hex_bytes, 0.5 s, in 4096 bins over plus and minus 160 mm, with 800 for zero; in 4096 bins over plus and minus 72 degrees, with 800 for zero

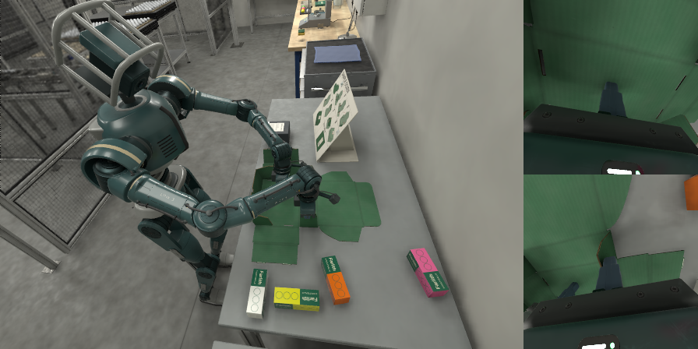R 81 745 542, 1 100 9, -12 9 -99, 0. L 4 806 697, -2 98 -17, -13 -17 -98, 0. Base. Camera 1701, -8 69 72, 99 11 0

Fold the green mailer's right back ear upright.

805657AF68627FB801FFF800800800800800800FFF800800800
